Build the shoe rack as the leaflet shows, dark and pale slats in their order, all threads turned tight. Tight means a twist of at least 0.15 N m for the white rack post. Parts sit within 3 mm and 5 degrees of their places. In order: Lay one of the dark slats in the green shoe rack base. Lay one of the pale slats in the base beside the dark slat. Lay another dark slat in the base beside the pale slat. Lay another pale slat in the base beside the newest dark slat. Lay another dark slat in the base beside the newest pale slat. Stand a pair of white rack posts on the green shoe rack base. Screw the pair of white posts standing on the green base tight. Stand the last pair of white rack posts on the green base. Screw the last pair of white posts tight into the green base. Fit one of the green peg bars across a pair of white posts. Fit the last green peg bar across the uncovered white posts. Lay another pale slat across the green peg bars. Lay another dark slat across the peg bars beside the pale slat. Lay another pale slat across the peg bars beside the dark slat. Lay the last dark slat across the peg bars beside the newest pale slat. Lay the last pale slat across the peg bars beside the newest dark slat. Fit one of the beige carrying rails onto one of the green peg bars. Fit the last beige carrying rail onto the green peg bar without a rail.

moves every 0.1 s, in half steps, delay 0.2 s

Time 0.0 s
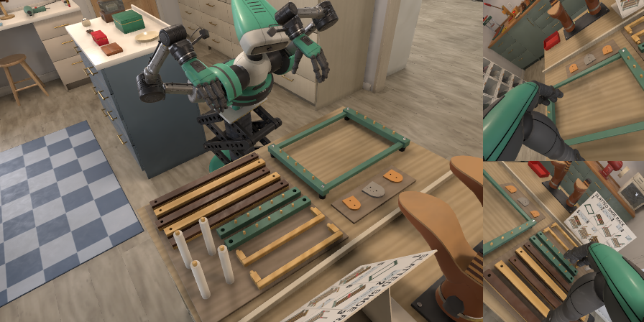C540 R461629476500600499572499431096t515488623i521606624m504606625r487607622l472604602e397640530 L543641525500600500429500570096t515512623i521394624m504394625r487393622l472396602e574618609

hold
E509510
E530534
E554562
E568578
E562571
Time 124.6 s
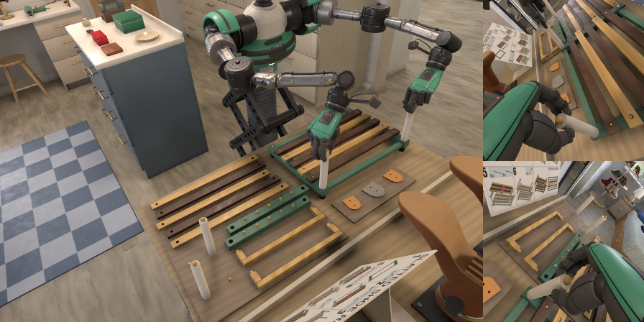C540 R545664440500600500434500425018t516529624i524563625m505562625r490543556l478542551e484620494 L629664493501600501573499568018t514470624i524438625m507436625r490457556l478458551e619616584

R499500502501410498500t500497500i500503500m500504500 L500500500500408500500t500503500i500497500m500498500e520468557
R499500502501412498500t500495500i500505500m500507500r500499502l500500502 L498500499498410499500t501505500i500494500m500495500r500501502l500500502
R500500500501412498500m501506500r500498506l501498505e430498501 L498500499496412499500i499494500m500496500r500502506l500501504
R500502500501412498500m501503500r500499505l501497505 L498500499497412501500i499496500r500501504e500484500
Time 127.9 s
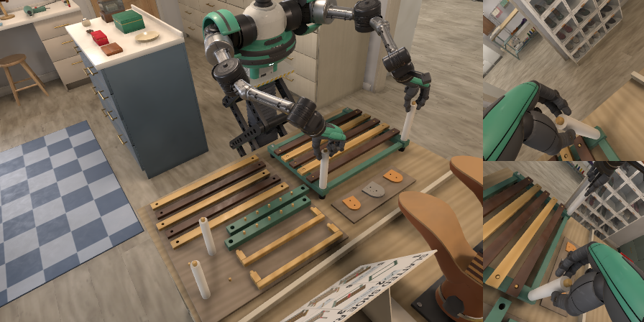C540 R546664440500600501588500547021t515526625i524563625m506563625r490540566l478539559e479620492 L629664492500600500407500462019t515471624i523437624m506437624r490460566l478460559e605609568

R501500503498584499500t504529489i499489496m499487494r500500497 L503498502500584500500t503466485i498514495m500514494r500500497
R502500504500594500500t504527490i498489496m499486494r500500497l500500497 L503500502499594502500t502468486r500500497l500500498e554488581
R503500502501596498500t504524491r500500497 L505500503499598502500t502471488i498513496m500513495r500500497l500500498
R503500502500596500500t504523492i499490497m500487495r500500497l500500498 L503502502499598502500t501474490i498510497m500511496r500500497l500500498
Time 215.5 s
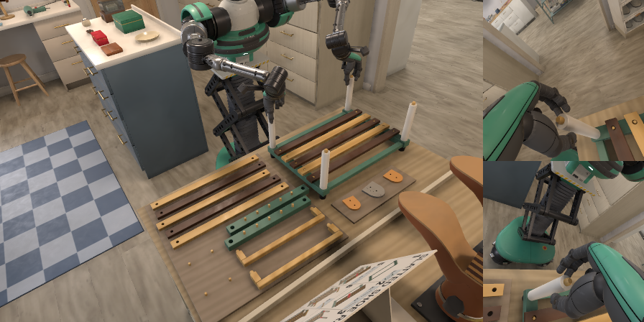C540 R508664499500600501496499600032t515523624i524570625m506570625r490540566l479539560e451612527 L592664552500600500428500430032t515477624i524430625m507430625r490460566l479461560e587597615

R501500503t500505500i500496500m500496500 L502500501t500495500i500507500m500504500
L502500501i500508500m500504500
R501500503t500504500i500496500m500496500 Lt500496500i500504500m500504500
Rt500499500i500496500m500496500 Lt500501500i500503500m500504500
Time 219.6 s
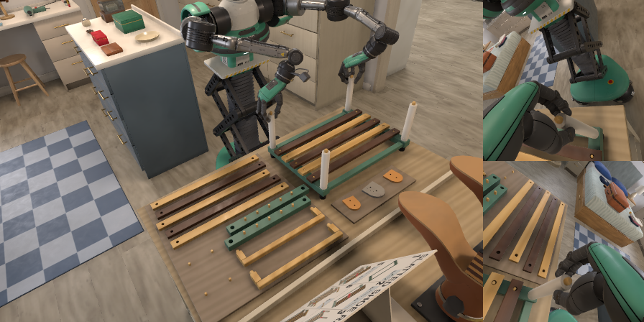C540 R509664498500600499407500464017t512530624i524561624m506563625r490543556l478542551e453597530 L592665552500600500589500454017t516470624i524438625m505438624r490457556l478458551e589612615

Rt500499500i500502500m500502500 Lt500501500i500498500m500498500
Rt500497500i500504500m500504500 Lt500503500i500496500m500496500
Rt502490500i500510501m500510501r500498504l501498502 Lt500510500i500490500m500491500r500502504l500502504
Rt503491500i500510501l500499503 Lt499509500m501491500l500501503
Rr500498507l500498506 Li500494501m501494501r500502507l501502506
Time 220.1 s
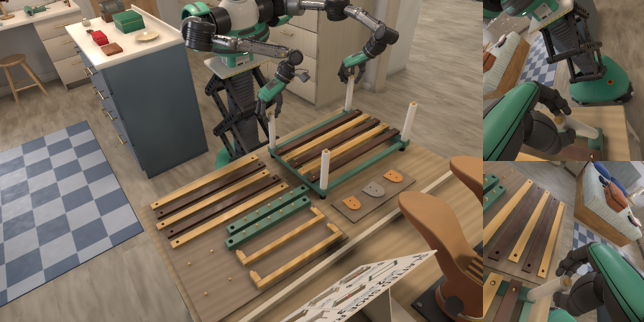C540 R508664498500600500406500465023t511527624i524564624m506566625r490543556l478542551e454597530 L592665552500600501589500454023t516472624i524435625m505434624r490457556l478458551e589611615

Ri500503500m500502500r500500504l500500504 Li500497501m501497501r500500504l501500503
Rt501500500m500501500r500500504l500500502 Li500499500r500500504l500500503
Ri500501500l500500502 L500498500500498500500l500500502
R502500501498484499500r500500502 L500498500500472500500r500500502
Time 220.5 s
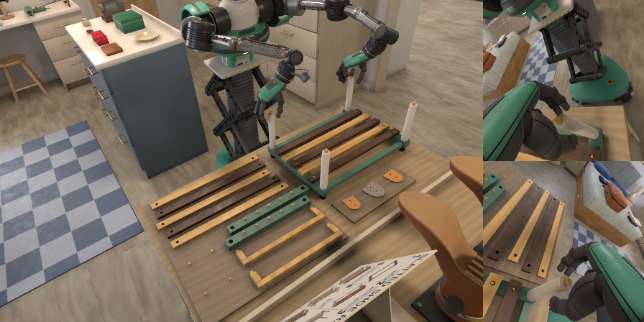C540 R508664498500600500406500465041t514518624i524574625m507575626r490541562l478540556e454597530 L592665552500600501589500454040t515481624i524425626m506425625r490459562l479460556e589611615

R502498501497460498500r500500502 L500500500498434499500e538496559
R499498504495446497500l501500501 L500500500503412499500r500501501l500500501
R499498504496444495500r500499501 L500498500507404500500r500501501
R499500502494444494500e448482499 L499498497513404502500e529494572
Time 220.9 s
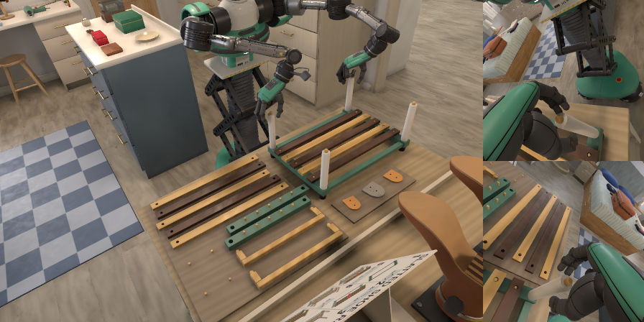C540 R509665498500600499412500452042t515518624i524575625m507575625r490541565l478540558e451596529 L592665551501600501597500475041t515481624i524425625m506425625r490459565l478460558e593611621

R496500499494444491500l500499501 L501500496517406507500l501501501
R494500501495444489500 L503502495522408514500
R497502501494446487500 L506504499523410520500e514500548
R497502501494448484500 L507504500523412527500
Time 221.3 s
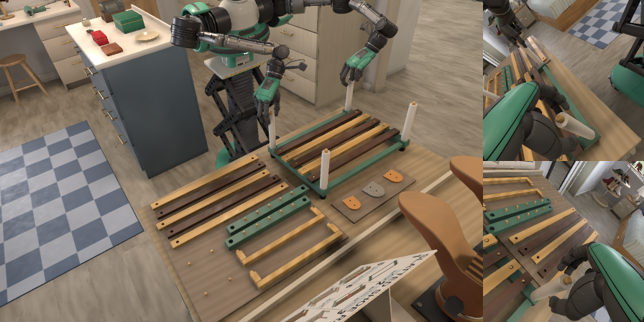C540 R509664498506600495440500420042t515518624i524575625m507575625r490540566l479539559e440593529 L592665551496599510590500544041t515481624i524425625m506425625r490460566l478461559e600611635

R494500501493450478500e412510509 L509504501522414536500e510504546
R494502501495452472500 L508506503517418543500e510510550
R494504498497456464500 L508508506512420547500e507512565
R492506497501460460500 L507510507506422552500e505518571
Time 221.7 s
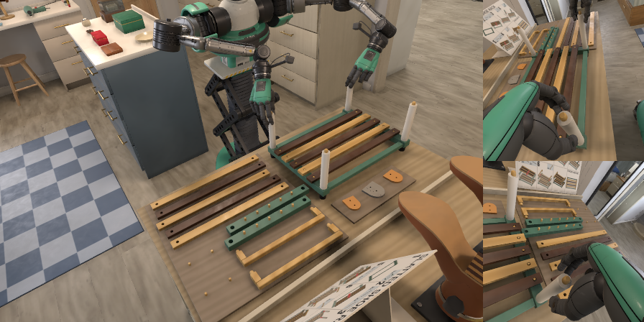C540 R508665498520598495476500403042t515518624i524575625m507575625r490540566l478539560e423594530 L593666551467593516544500590041t515481624i524425625m506425625r490460566l479461560e602611645

R491506499501466455500 L505510511498422554500
R492508497505472450500 L504510512489422553500e494536595
R492506494508476448500 L501508513483422547500e484540603
R492506494509482458500e451542530 L501508513484434535500e483532580
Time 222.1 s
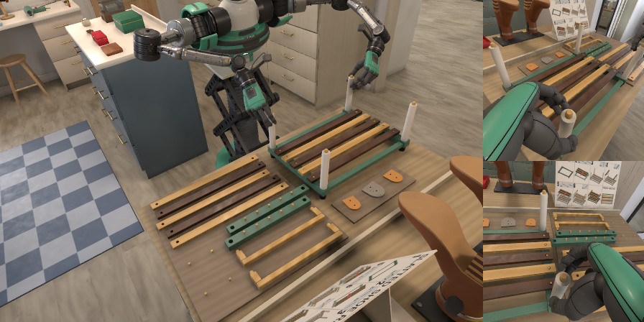C540 R508665499546588503507500400042t515518624i524575625m507575625r490540566l478539560e402603536 L593667551432572490486500599041t515481624i524425625m506425625r490460566l479461560e604615660

R493506496507490471500e473528518 L499504509487454520500e487518549
R496506495507494478500 L498504503488466511500
R499504494506494480500 L497504501488470511500
R498506496505494482500 L498504503489470512500
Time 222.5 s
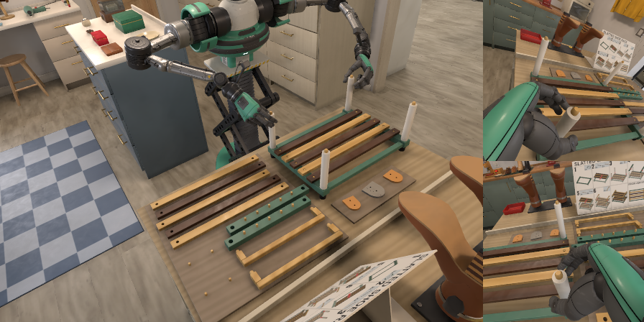C540 R508666499569570515522500402042t515518624i524575625m507575625r490540566l478539560e391611542 L593667553429549450442500581041t515481624i524425625m506425625r490460566l479461560e601621677

R497504498505494482500 L497504505491472511500
R497502498505494482500 L495502504490472508500
R498502499505496482500 L493504503488472507500e488530518
R498504499506496484500 L496504502488474507500
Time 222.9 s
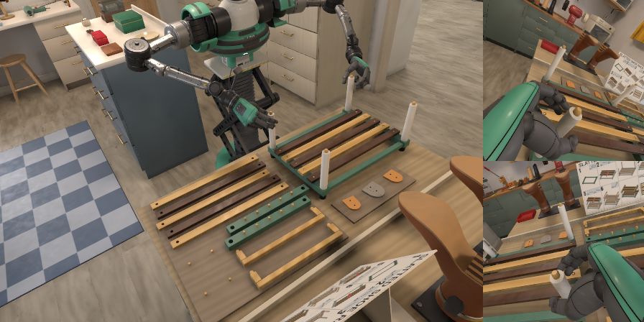C540 R508667498578559522527500404042t515518624i524575625m507575625r490540566l478539560e390613543 L593668552439539431425500566041t515481624i524425625m506425625r490460566l479461560e599625682

R498504499506494484500 L494500501488474507500
R498502499507494483500 L494502501488472507500
R498504499507494483500 L494504501487472506500
R498508496511492473500 L490506501479454505500
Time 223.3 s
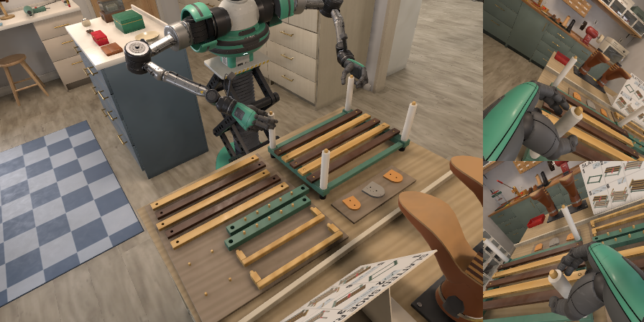C540 R508667498583548527531500405042t515518624i524575625m507575625r490540566l478539560e389616544 L593668553453530417413500549041t515481624i524425625m506425625r490460566l479461560e597630685

R498510496516488458500 L486508503469430506500
R496512495522488450500 L482508502467416502500
R499512494523488451500 L482506498471412497500
R499508497515492467500 L485504497482438498500
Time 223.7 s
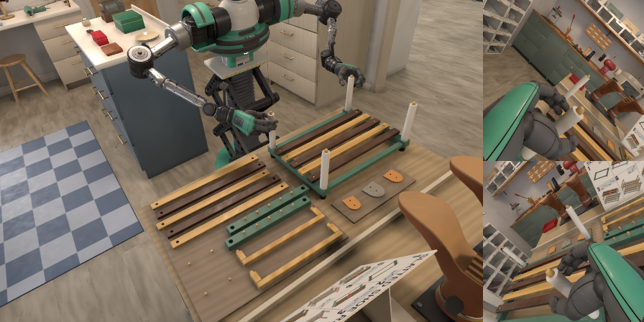C540 R508668498589527536537500407042t515518624i524575625m507575625r490540566l478539560e391621543 L592669553484514402401501516041t515481624i524425625m506425625r490460566l479461560e595641681

R500504500507498486500 L489502498493474500500
hold
hold
L500500500
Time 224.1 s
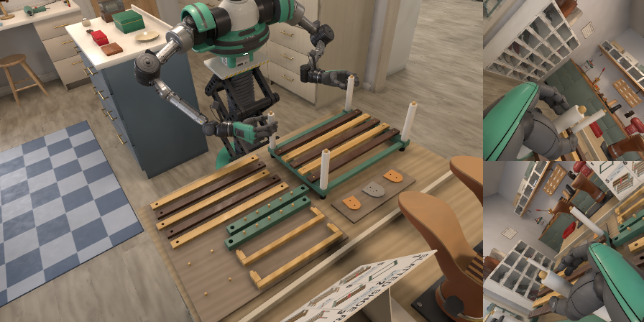C540 R507669497590500543543501410042t515518624i524575625m507575625r490540566l478539560e396627540 L591669553528500404404500472041t515481624i524425625m506425625r490460566l479461560e585662668

hold
hold
L499500497
hold
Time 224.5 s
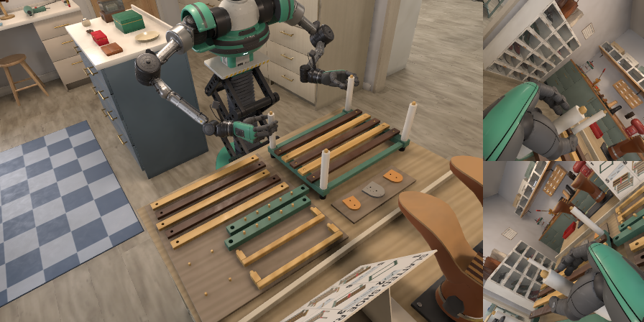C540 R508669498590500543543501410042t515518624i524575625m507575625r490540566l478539560e396627540 L592669553528500404404500472041t515481624i524425625m506425625r490460566l479461560e584662668

hold
L501498491
L502496479
L505498479
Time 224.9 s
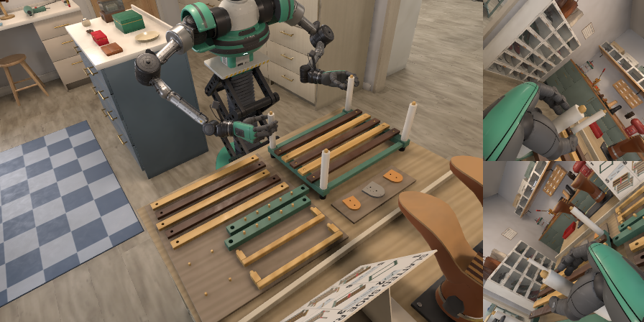C540 R507669498591500543543501410042t515518624i524575625m507575625r490540566l478539560e396627540 L591669553528500404404500472041t515481624i524425625m506425625r490460566l479461560e584662668

L504500483
L502500489
L503500492
hold
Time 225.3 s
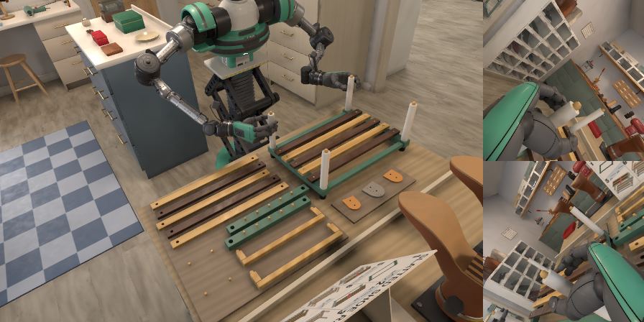C540 R507669498591500543543501409042t515518624i524575625m507575625r490540566l478539560e396627540 L592669549528500404404500472041t515481624i524425625m506425625r490460566l479461560e583664665

hold
Lt501494500i497508500m498507500
Lt501484501i499507501m497508502
L500498500t504472494i499515496m499515494
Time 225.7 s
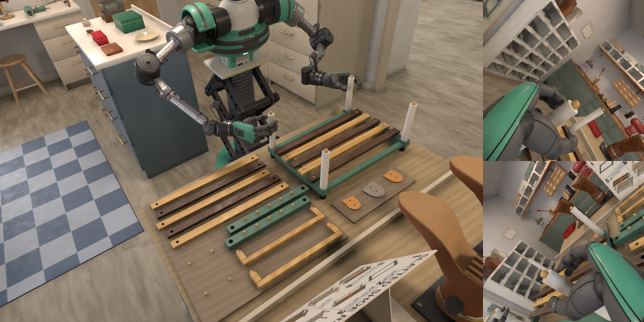C540 R507669498590500543543501410042t515518624i524575625m507575625r490540566l478539560e396627540 L592669548528500404404500472041t515481624i524425625m506425625r490460566l479461560e583664664

Lt505465487i500516496m500515494
Lt506467483i499515495m501515493
Lt505472482i499514494m500513492
Lt505470476i498514493m500513491
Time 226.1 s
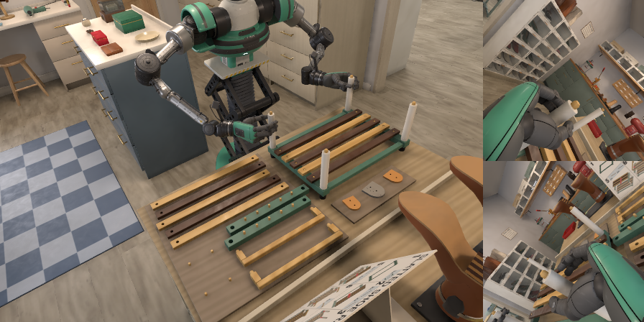C540 R507669498591500543543501409042t515518624i524575625m507575625r490540566l478539560e396627540 L592669548528500404404500472000t519455620i522440623m504441621r490460566l479461560e583664664

Lm501513491
Li499513495r500501502
hold
R499498502 Li499512495
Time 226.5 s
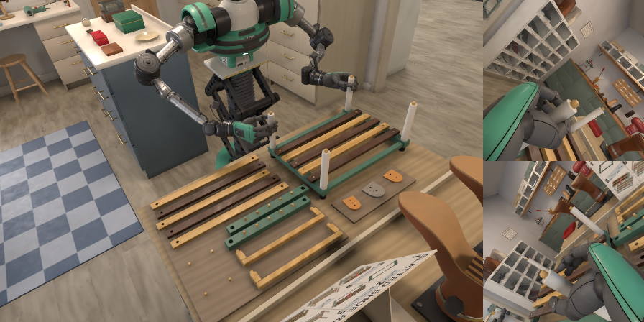C540 R507669498591500543543501409042t515518624i524575625m507575625r490540566l478539560e396627540 L592669547528501404404501472000t519453618i521443621m501446619r490459564l479461560e583664664

hold
L501498503496502502500
L501498503496514502500
L499498504496528502500
L501500506496536502500
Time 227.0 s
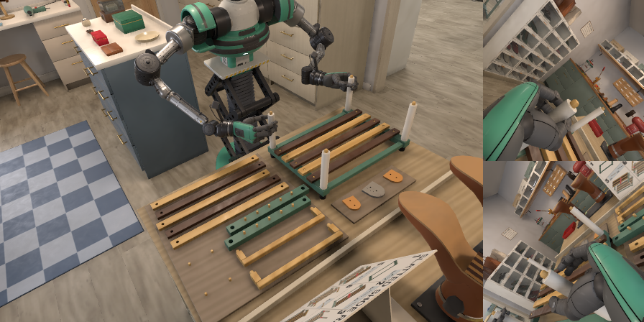C540 R507669498591500543543501409042t515518624i524575625m507575625r490540566l478539560e396627540 L592669547527502404404501473000t519454618i522443622m502446619r490459564l479461560e584664664

L501500506496538502500
L501500506496538502500
L501500506496536502500
L501500506496528502500
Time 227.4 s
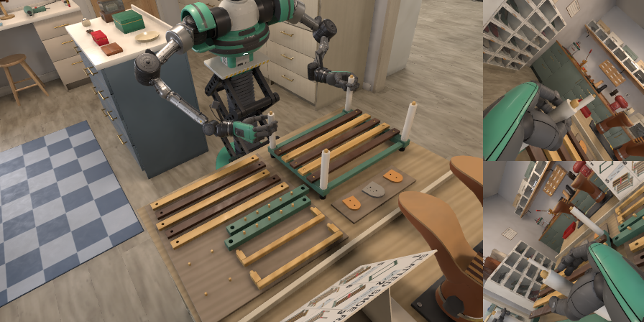C540 R507669498591500543543501410042t515518624i524575625m507575625r490540566l478539560e396627540 L591669547504502400400501496000t519454618i522443621m502447619r490459563l479461560e589656672

L501500506496518502500
L501500506496514502500
L502500504496514502500
L502500504496514502500
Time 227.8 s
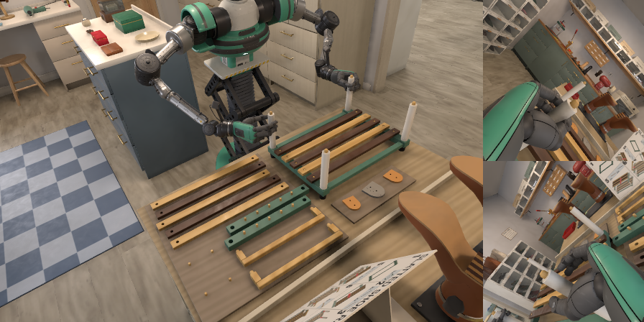C540 R507669498591500543543501409042t515518624i524575625m507575625r490540566l478539560e396627540 L590669548485502401401501515000t519454618i522443621m502447619r490460562l479461560e592649677

L501500506496514502500
L501498506495512504500
L501498506495512504500
L501500506496514502500
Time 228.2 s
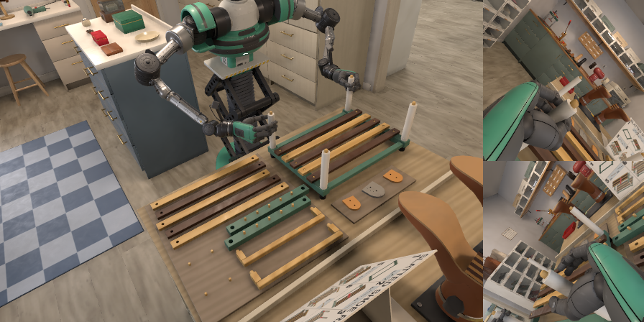C540 R507669498591500543543501409042t515518624i524575625m507575625r490540566l478539560e396627540 L590669548475502403403501525000t519454618i522443621m502447619r490460562l479461560e593646679

L502498504496514502500
L504498505496514502500
L503498507496516502500
L503498507495524504500
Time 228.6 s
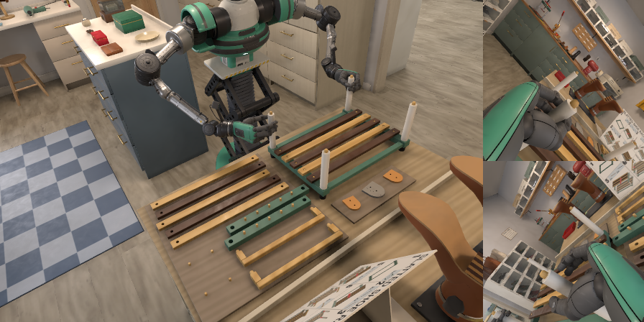C540 R507669498590500543543501410042t515518624i524575625m507575625r490540566l478539560e396627540 L590669548467502406406501533000t519454618i522443621m502447619r490460562l479461560e594644680

L502500501500494500500
hold
hold
hold
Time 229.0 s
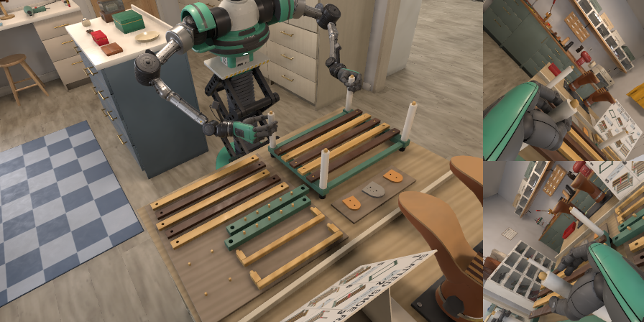C540 R507669498590500543543501410042t515518624i524575625m507575625r490540566l478539560e396627540 L590669549462503408408501538000t520453618i522443621m502447619r490460562l479461560e594643681

hold
R505500513 Lt502484490i499506497m502506496r500500502
R512502525498500499500 L497498501t500499500i500501500m500501500r500500501
R514500522 Lt500501500i500499500m500499500
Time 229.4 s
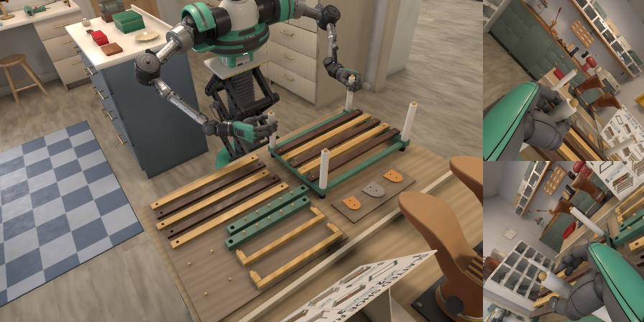C540 R507669498590500543543501410042t515518624i524575625m507575625r490540566l478539560e396627540 L590669549465504407406502535000t520453617i522443622m502447619r490460562l479461560e594643681

R513500513 Lt500501499i500499500m500499499
R510498507 Lt500501499i500498500m500499499
R507500504 L498498499t500503500i500497500m499498499
Lt498519504i501486502m500486503r500500502
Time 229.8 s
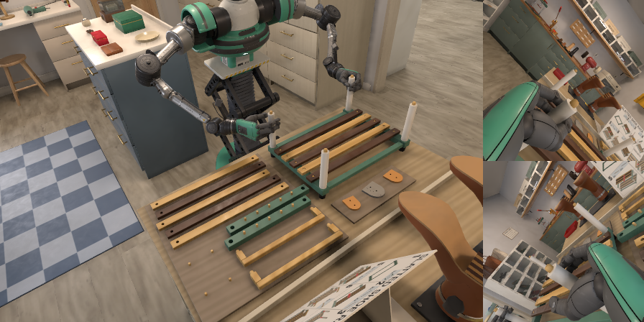C540 R510669502590500543543500410042t515518624i524575625m507575625r490540566l478539560e396628540 L590669549464503407407501536000t520456618i522441622m501445620r490459562l479461560e594644681

Lt496525506i501483503m503478505r500500503
Lt497519505i501488503m506479505
Lt498509502m504493502r499500504
Rt501504500i497495500m497495500 Li500501500m502502500
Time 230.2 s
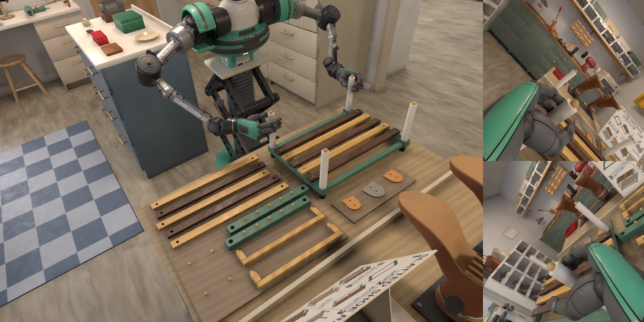C540 R511669502591500543543500409042t515518624i524575625m507575625r490540566l478539560e396628540 L590669549464503407407501536027t517472622i523428624m501431623r491460564l479461560e594644681

Rt502517501i498493501m497492502 Lt499501500r499500504
Rt503527495i499484496m499485494
Rt505535487i500484496m500485494
Rt506534483i499485495m501485493 Lt500501500r500499502
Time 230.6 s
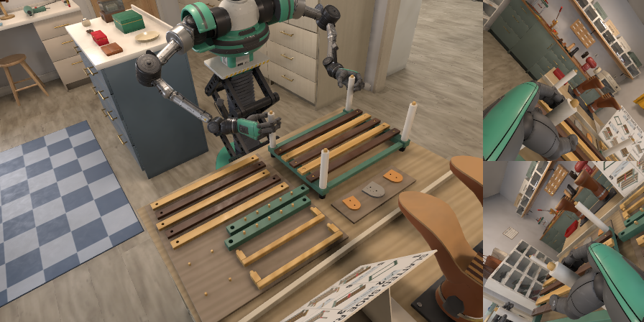C540 R511669502591500543543500409032t516524625i522571626m504571626r490540566l478539560e396628540 L590669549465503406406500535041t515481624i523424625m506424625r490460566l479461560e594644681

Rt506529482i499486494m501487492
Rt506530477i499486494m501487492
Rt505530476i499486494m500487492
hold
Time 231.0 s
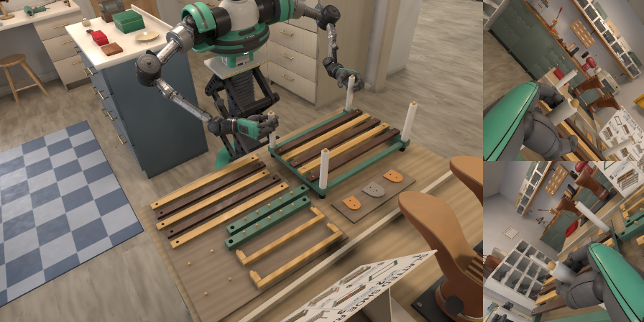C540 R511669503590501543543499410000t519546619i522559622m505556620r490540566l478539560e396628540 L590669549465503406406500535042t515482624i523425625m506425625r490460567l479461560e594644681

hold
R499498497504516498500m499489493 Lr501499501
R499498497502530497500
R500498500502536497500
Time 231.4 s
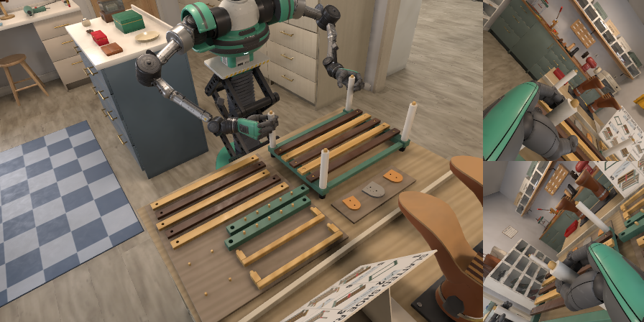C540 R511669503590502543543499410000t519546618i523558622m506555620r490541565l478539560e396628540 L590669549465503406406500535042t515482624i523425625m506425625r490460567l479461560e594644681

R501498498504536498500
R501498498504528498500
R500498500505518496500
R498498499505514496500 Lr499500500
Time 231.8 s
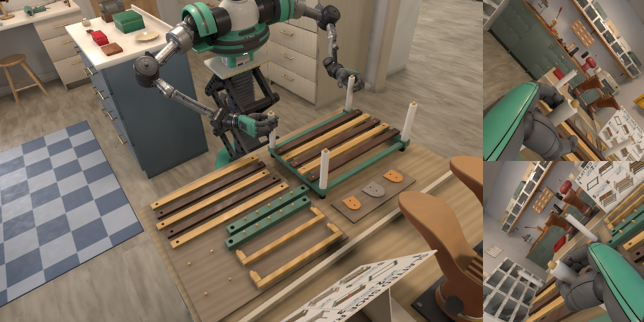C540 R512669502598502520520498402000t519546618i523558622m505555620r490542565l478539560e393631543 L590669549465503407406500535042t515482624i523425625m506425625r491460567l479461560e594644681

R498498499502514497500
R498500499500498500500 L498500499500500500500
hold
L498498499
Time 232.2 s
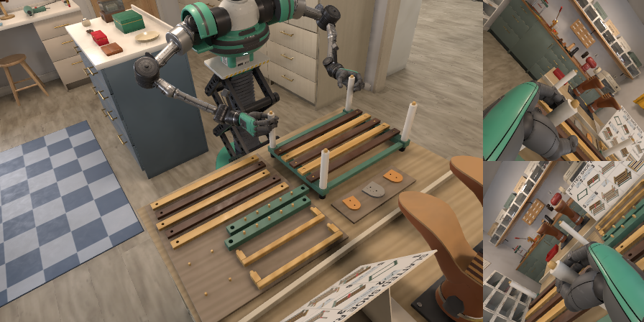C540 R512669501600502509509498400000t519546618i523558622m505554620r490542565l478539560e393632544 L590669549465503407406500535042t515482624i523425625m506425625r490460566l479461560e594644681

hold
hold
R500498500502516497500
R500498500502532497500
R502498501502536497500
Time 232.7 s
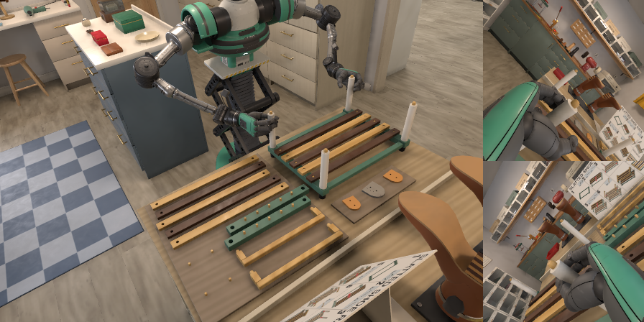C540 R512669501599503513513498401000t519546618i523558622m505554620r490542565l478539560e392631544 L590669549465503407406500535042t515482624i523425625m506425625r490460566l479461560e594644681

R502498501504536498500
R497500501500490500500
hold
hold
